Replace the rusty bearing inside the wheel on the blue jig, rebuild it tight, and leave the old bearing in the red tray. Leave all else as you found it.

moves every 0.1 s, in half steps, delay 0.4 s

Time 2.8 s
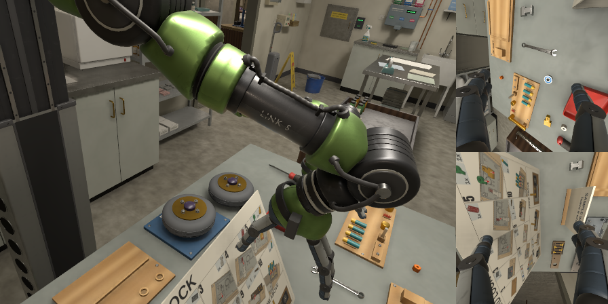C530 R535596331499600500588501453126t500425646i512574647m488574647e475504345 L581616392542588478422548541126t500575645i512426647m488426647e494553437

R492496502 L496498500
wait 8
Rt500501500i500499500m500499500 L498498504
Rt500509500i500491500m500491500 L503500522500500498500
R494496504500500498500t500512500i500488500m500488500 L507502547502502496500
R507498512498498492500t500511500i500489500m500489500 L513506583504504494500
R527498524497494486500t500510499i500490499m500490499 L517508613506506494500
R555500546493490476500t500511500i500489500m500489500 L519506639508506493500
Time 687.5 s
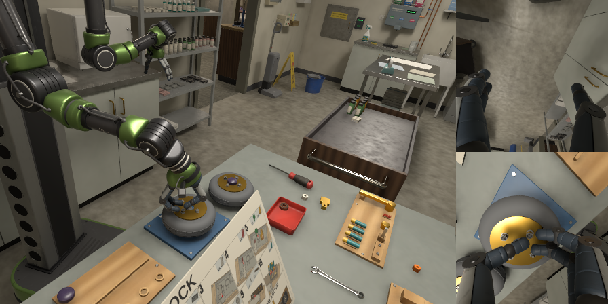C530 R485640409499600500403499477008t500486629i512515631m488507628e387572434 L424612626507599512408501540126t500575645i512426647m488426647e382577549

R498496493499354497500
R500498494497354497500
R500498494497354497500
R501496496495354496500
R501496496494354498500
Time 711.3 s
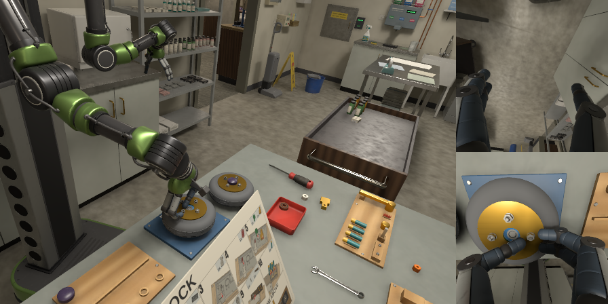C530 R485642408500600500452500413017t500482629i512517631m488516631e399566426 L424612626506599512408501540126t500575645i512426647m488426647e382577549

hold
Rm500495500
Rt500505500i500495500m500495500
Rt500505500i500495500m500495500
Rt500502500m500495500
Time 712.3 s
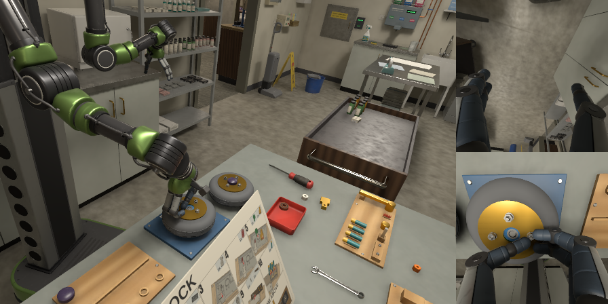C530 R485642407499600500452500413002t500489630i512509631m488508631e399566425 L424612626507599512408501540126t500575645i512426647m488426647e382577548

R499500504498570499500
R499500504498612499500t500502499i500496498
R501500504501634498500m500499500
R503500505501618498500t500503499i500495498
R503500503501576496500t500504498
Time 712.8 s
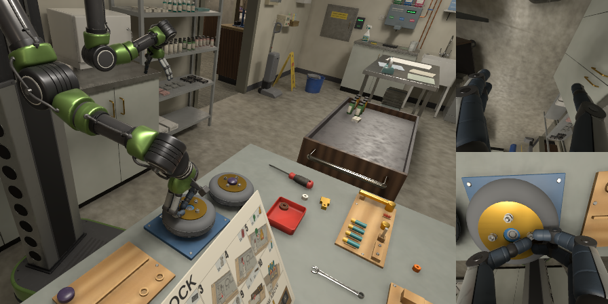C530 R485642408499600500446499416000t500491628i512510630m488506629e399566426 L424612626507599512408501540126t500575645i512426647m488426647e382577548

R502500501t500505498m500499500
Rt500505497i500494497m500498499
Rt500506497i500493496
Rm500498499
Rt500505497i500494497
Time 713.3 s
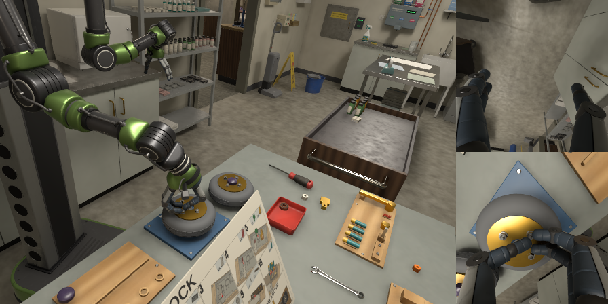C530 R486642409500600500403500477000t500491628i512509631m488505629e389572433 L424612626507599512408501540126t500575645i512426647m488426647e382577549

Rt500502499i500497499m500499500
Rt500499500i500501500m500501500
Rt500498500i500502500m500503500
Rt500496500i500504500m500505500
Rt500495500i500505500m500506500
Rt500491501i500506500m500510502
Rt500491501m500509502
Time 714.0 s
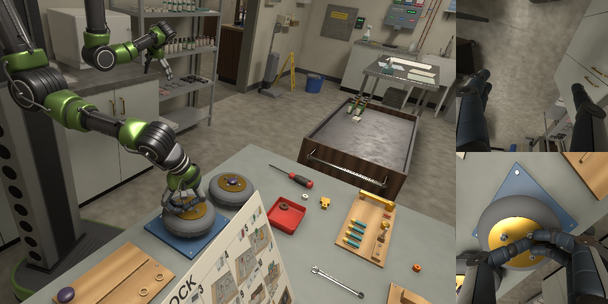C530 R486642409500600500402500479000t500491628i512509631m488503628e388572433 L424612626507599512408501540126t500575645i512426647m488426647e382577549

Rt500496501m500507502
hold
Rm500502501
R498496499
R498492499
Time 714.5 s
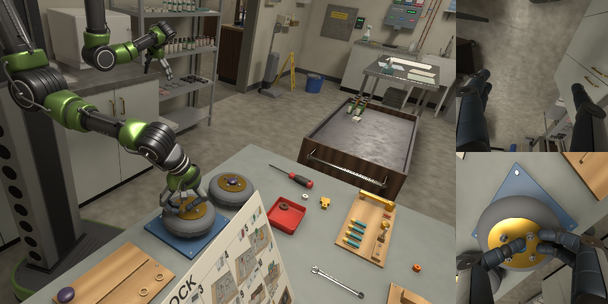C530 R486642408500600500402500479016t500481629i512516631m488514629e388572433 L424612626507599512408501540126t500575645i512426647m488426647e382577548

R498488499
R498484499
R498482499
R498480499
hold
R498490499
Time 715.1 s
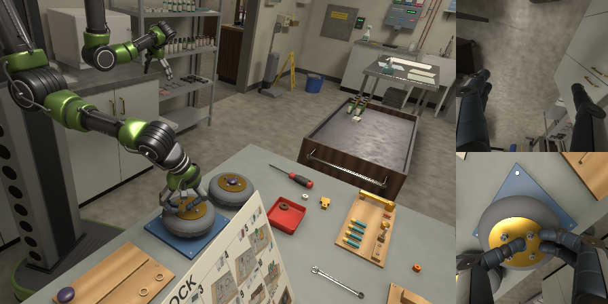C530 R486641408500600500402500479018t500482630i512517631m488516630e388572433 L424612626507599512408501540126t500575645i512426647m488426647e382577548

hold
hold
hold
R494500498499456502500
R492500498499414502500
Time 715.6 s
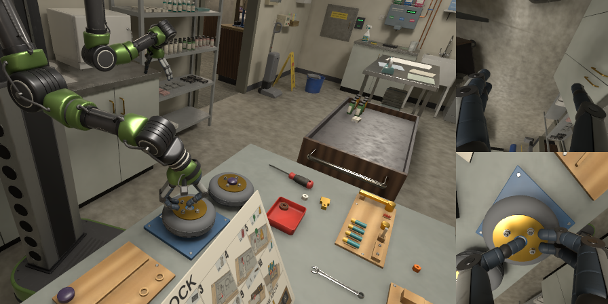C530 R486638408500600500402500479018t500482630i512517631m488516631e387572433 L424612626507599512408501540126t500575645i512426647m488426647e382577549

R496498494500380500500
R496498494501370498500
R498498493501368498500
R498500493501374496500
R497508495501410498500
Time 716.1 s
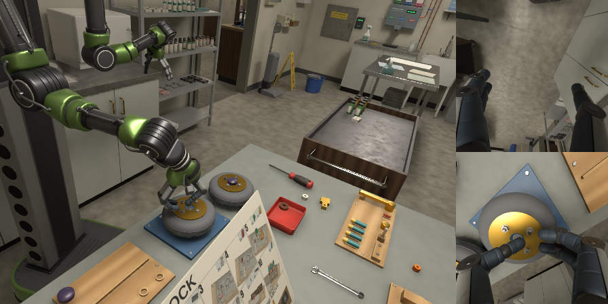C530 R485638408499600499413498452018t500482630i512517631m488516631e389571432 L424612626507599512408501540126t500575645i512426647m488426647e382577549

R496516499
R496520501
R497518501
R498510499500500500500
hold
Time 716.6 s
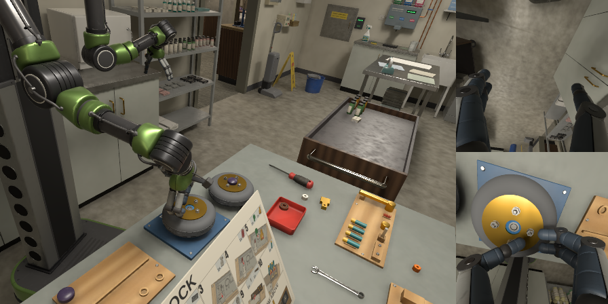C530 R485639407501600499479500402018t500482630i512517631m488516631e402564424 L424612626507599512408501540126t500575645i512426647m488426647e382577549

hold
hold
Rt500504500i500496500m500496500
Rt500505500i500495500m500495500
Rt500505500i500495500m500495500
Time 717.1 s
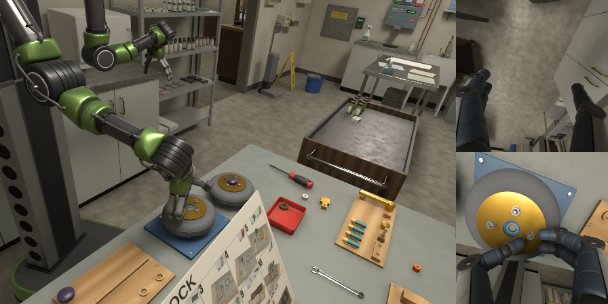C530 R485642407501600499482500402018t500482630i512517631m488516631e404563423 L424612626507599512408501540126t500575645i512426647m488426647e382577548

Rt500505500i500495500m500495500
Rt500505500i500495500m500495500
Rt500505500i500495500m500495500
Rt500499500i500495500m500495500
Rt500502498i500498498m500499499
R498500499500506500500t500504497i500497497m500499498
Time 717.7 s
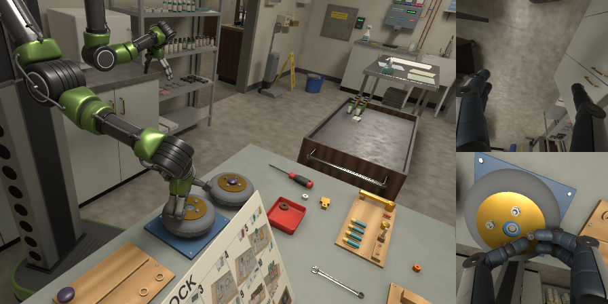C530 R485642407501600499482500402006t500488630i512511631m488511631e404563423 L424612626507599512408501540126t500575645i512426647m488426647e382577548

R499500502500538500500t500506497i500497498m500499499
R499498504502576501500
R500498506502604501500t500503500
R501498504502608501500i500496498
R501498504501578498500t500503499i500495497m500499499
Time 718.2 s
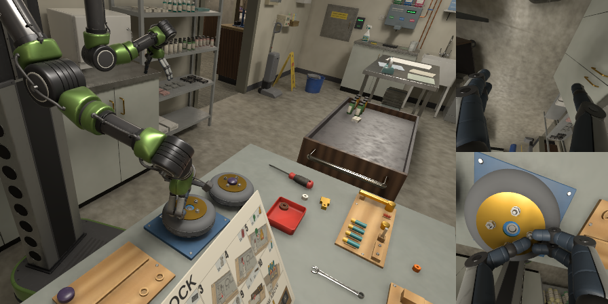C530 R485642407501600499480499402000t500490629i512509631m488506629e404563423 L424612626507599512408501540126t500575645i512426647m488426647e382577548

R499500502501542498500
R500500500t500505497i500493496m500498499
Rm500498499
Rt500506497m500498499
Rt500506496i500492495m500498499
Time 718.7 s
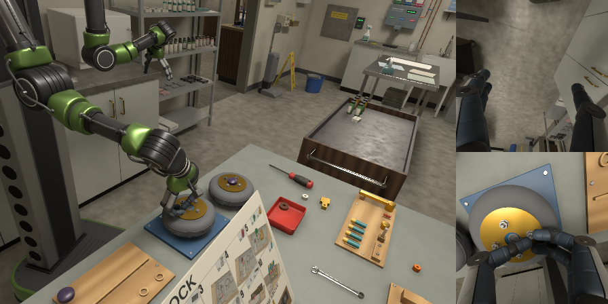C530 R485642408500600500425500434000t500491629i512509631m488505629e394569428 L424612626507599512408501540126t500575645i512426647m488426647e382577548

Rt500503498i500496498m500499500
Rt500499500i500499500m500501500
Rt500498500i500501500m500503500
Rt500497500i500503500m500504500
Rt500496500i500505500m500505501
Rt500492500i500508500m500510501
Rt500491501i500506500m500509502
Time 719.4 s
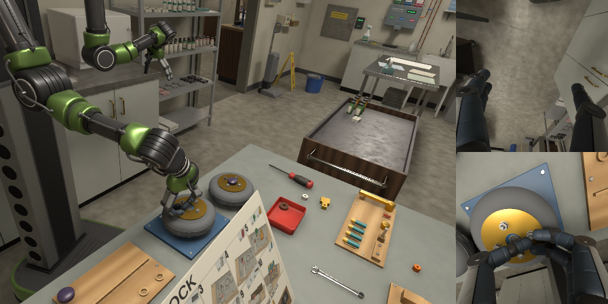C530 R485642408500600500423500436000t500491629i512509631m488503628e393570429 L424612626507599512408501540126t500575645i512426647m488426647e382577549

Rt500494500m500508501
Rt500498500m500504501
hold
R497496501t500501500
R498494499i500500499
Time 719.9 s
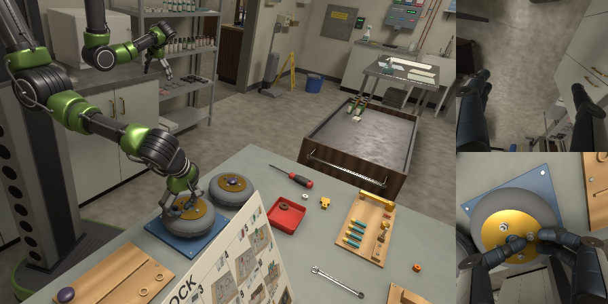C530 R485642408500600500423500436016t500482629i512517631m488513630e393570429 L424612626507599512408501540126t500575645i512426647m488426647e382577548

R498490499
R498488499m500501501
R498484499
R497480501
R497482501
hold
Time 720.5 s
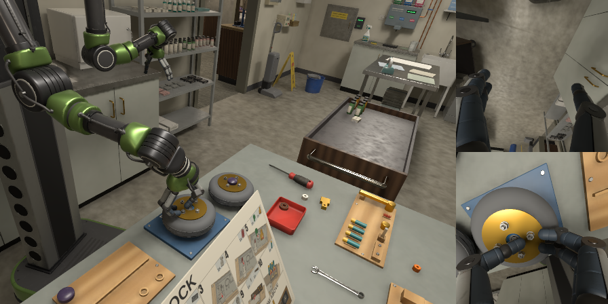C530 R485641408500600500423500436017t500482629i512517630m488516630e393570429 L424612626507599512408501540126t500575645i512426647m488426647e382577548

R498494499
hold
hold
hold
R497498497500452500500
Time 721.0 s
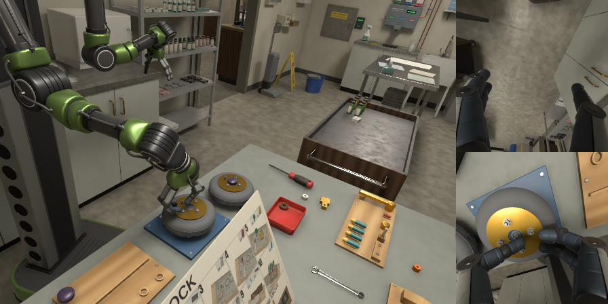C530 R485638408500600500423500436018t500482629i512517630m488517631e392570429 L424612626507599512408501540126t500575645i512426647m488426647e382577548

R496500494498404499500
R497498491498368499500
R499498491499356497500
R500498494497354497500
R500498494496354494500
R501496496493354496500
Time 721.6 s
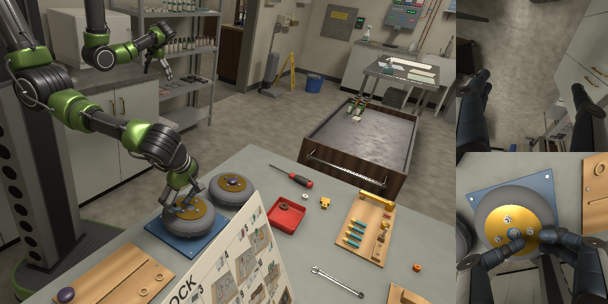C530 R485638407500600499439499421018t500482629i512517630m488517631e396568427 L424612626507599512408501540126t500575645i512426647m488426647e382577549

R501496498493354496500
R503496499492354498500
R504496501490354499500
R506496500489354503500
R506496502490354505500
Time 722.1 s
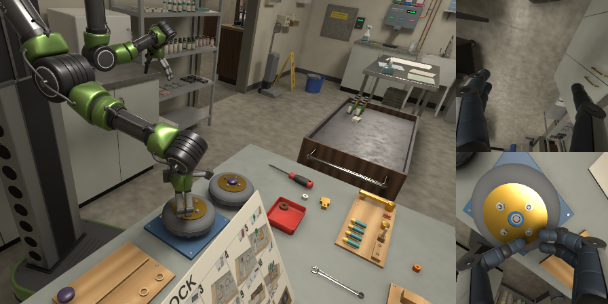C530 R485638405505600497540496409018t500482629i512517630m488517631e412557422 L424612625507599512408501540126t500575645i512426647m488426647e382577548

R503498503491354508500
R503498505493354510500
R503498505493354510500
R503498505495354509500
R498498506496354507500
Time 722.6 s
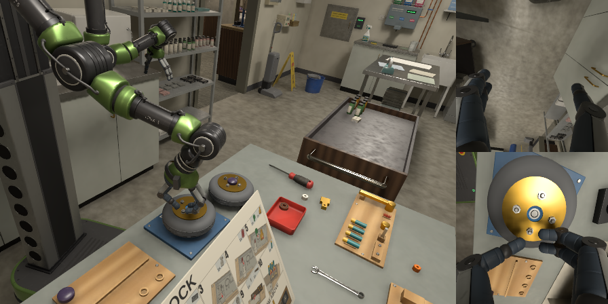C530 R487638405508600498599492493018t500482629i512517630m488517631e421551426 L424612626507599512408501540126t500575645i512426647m488426647e382577548

R496498505498354506500
R494498506497354503500
R494500504497362501500
R495508503497402501500
R496516501498448499500
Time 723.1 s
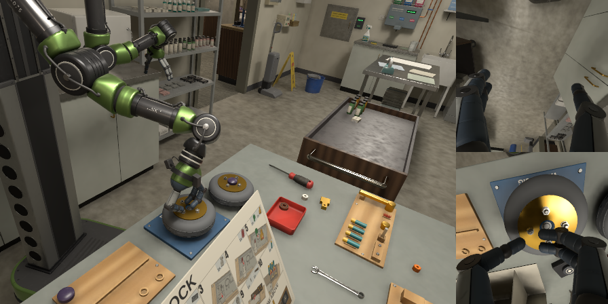C530 R488638407502600501553498585018t500482629i512517630m488517631e414559434 L424612626507599512408501540126t500575645i512426647m488426647e382577548

R498520499
R497520501
hold
hold
hold
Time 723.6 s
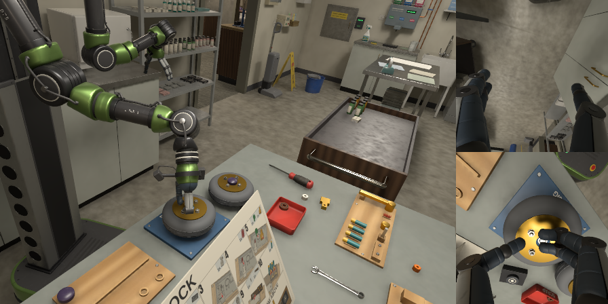C530 R488639407499600500471500596018t500482629i512517630m488517631e399568437 L424612626507599512408501540126t500575645i512426647m488426647e382577548

hold
hold
hold
Rt500505500i500495500m500495499
hold
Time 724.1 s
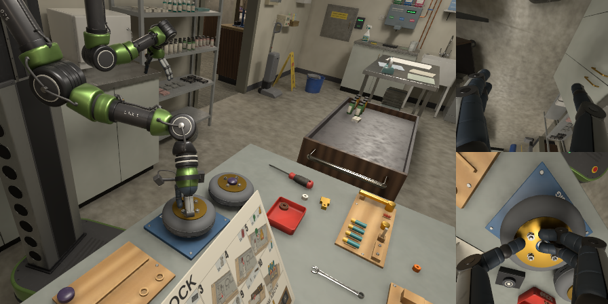C530 R488642408500600500470500595018t500482629i512517630m488517631e398568437 L424612626507599512408501540126t500575645i512426647m488426647e382577548

Rm500495500
Rt500505500i500495500m500495500
Rt500505500i500495500m500495500
R498500499m500495500
Ri500495500m500495500
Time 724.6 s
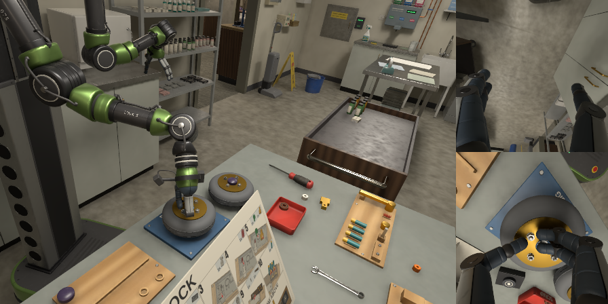C530 R488642408500600500470500595010t500486629i512514630m488513630e398568437 L424612626507599512408501540126t500575645i512426647m488426647e382577548

Rt500501500i500499500m500501500
Rt500504497i500496497m500498498
Rt500509494i500493495m500495496
Rt500506496i500494496m500496498
hold
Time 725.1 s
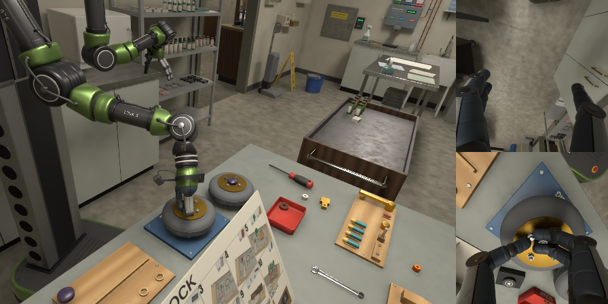C530 R488641408500600500470500595001t500490629i512509631m488507631e399568437 L424612626507599512408501540126t500575645i512426647m488426647e382577548

R499500497500524500500t500506497m500499500
R499500496500570500500i500492496
R500500494501612498500t500507496m500498499
R498500493501636496500
R496500492499644496500t500508495i500491495
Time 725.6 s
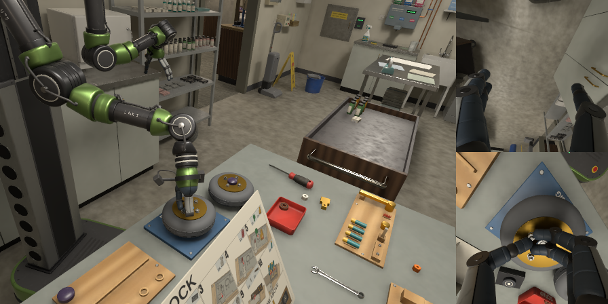C530 R488642408500600500470500595000t500492628i512510631m488504628e399568437 L424612626507599512408501540126t500575645i512426647m488426647e382577548

R494500492502646494500
R492500491502646492500i500490494m500497498
R490500493505646491500
R489500494507646492500t500509495i500488494
R489500494509646492500
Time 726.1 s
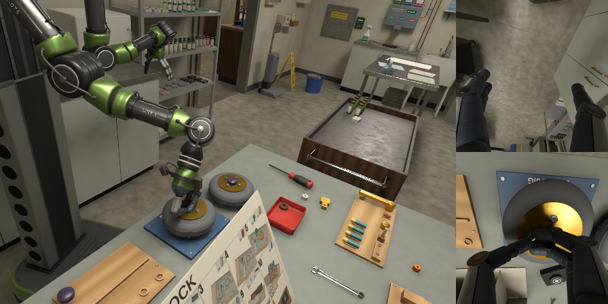C530 R488642407503600500551498586000t500492628i512510631m488503628e412560435 L424612626507599512408501540126t500575645i512426647m488426647e382577549

R490500497510646495500
R490500497511646497500
R490500499513646500500
R492500499515646500500
R493500502514646502500
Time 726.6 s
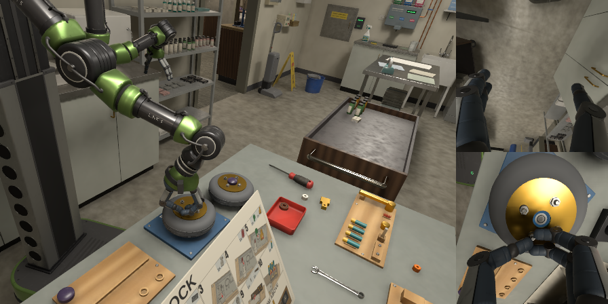C530 R487642406509600497600491496000t500493628i512511631m488502627e423550427 L424612626507599512408501540126t500575645i512426647m488426647e382577548

R493500502511646504500
R495500503509646505500
R494500504507646504500
R496500505506646502500
R498500506504646499500t500510494i500488493m500497499
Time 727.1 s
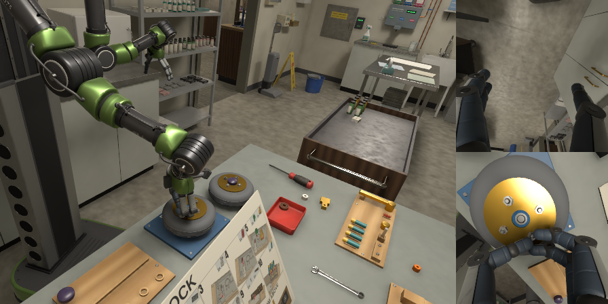C530 R485642406505600497544495410000t500493628i512510631m488502627e416554421 L424612626507599512408501540126t500575645i512426647m488426647e382577549

R499500504503648499500
R499500504501648498500
R501500503501642496500
R502500501499632496500
R502500501499616496500
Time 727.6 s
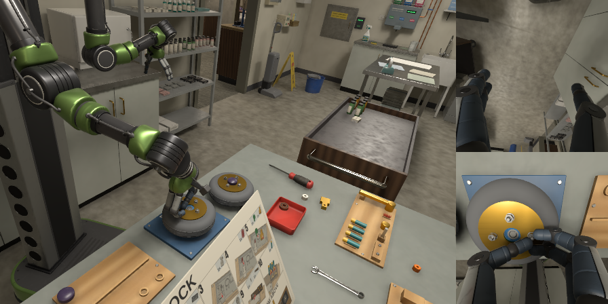C530 R485642408499600499443498418000t500492628i512510631m488501627e400566426 L424612626507599512408501540126t500575645i512426647m488426647e382577548

R500500500499580496500
hold
R499500497499516497500
hold
hold
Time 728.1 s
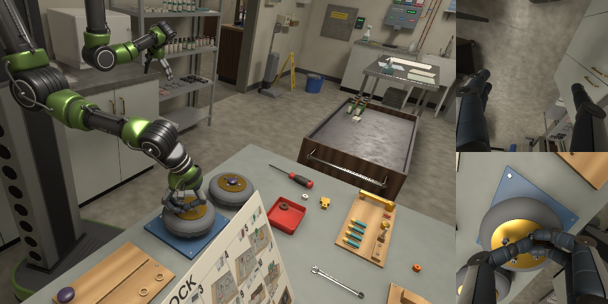C530 R486642409498600501400498501000t500492629i512510631m488501628e388572434 L424612626506599512408501540126t500575645i512426647m488426647e382577548

R496500499498500499500
hold
hold
Rt500505497i500493496m500499499
R496498499500496500500t500499500i500499500m500499500
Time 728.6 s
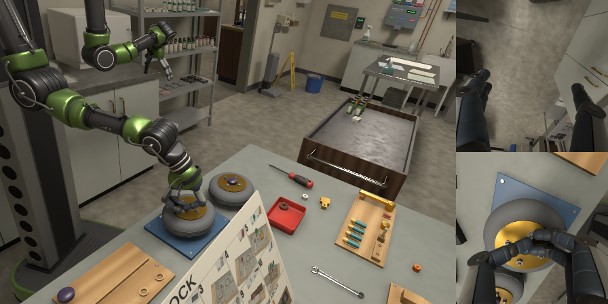C530 R487642409500600500401500512000t500492629i512510631m488501628e387572435 L424612626507599512408501540126t500575645i512426647m488426647e382577548

R496494499500490500500t500498500i500502500m500502500
R494490498500476500500t500497500i500503500m500503500
R495488496500446500500t500495500i500506500m500507500
R492488498500412500500t500492501i500507500m500513502
R495494496500388500500i500505499m500512502
R495500496501378498500m500509502
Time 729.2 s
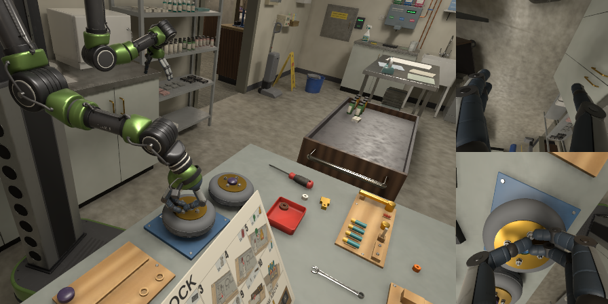C530 R486641409499600500400499510000t500491629i512510631m488501628e387573435 L424612626507599512408501540126t500575645i512426647m488426647e382577548

R497506495503376499500
R497510495503382499500
R499506496503416499500
Rm500501501
hold
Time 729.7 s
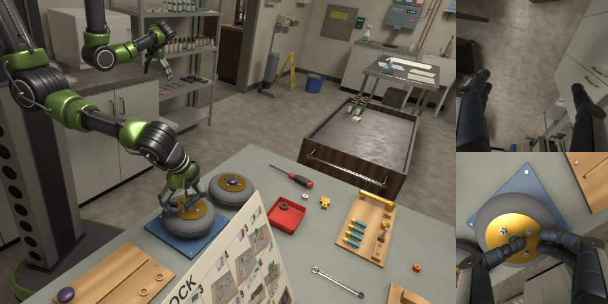C530 R485640408499600499413498451016t500483630i512517631m488514630e390571431 L424612626507599512408501540126t500575645i512426647m488426647e382577549

hold
hold
hold
Rt500505500i500495500m500495500
hold
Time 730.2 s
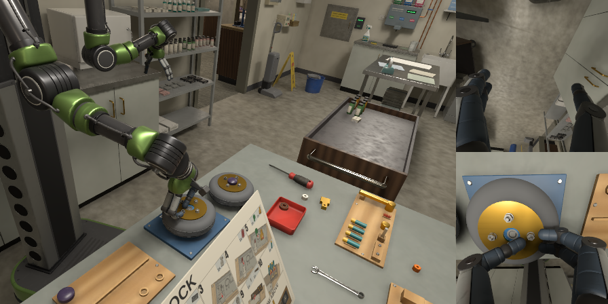C530 R485642407500600500451500413017t500482630i512517630m488516631e399566426 L424612626507599512408501540126t500575645i512426647m488426647e382577548

Rt500505500i500495500m500495500
Rt500505500i500495500m500495500
Rt500505500i500495500m500495500
Rt500501500i500495500m500495500
Ri500495500m500495500
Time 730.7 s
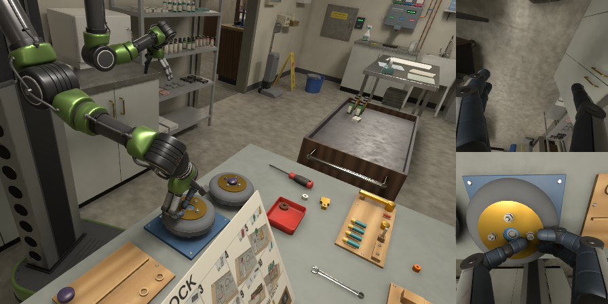C530 R485642407500600500451500413011t500486630i512514631m488514631e399566426 L424612626507599512408501540126t500575645i512426647m488426647e382577548

Rt500502499i500499500m500499500
Rt500506497i500498498m500498498
Ri500498498
R498500499500520500500i500497498
R499500502500556500500m500499499
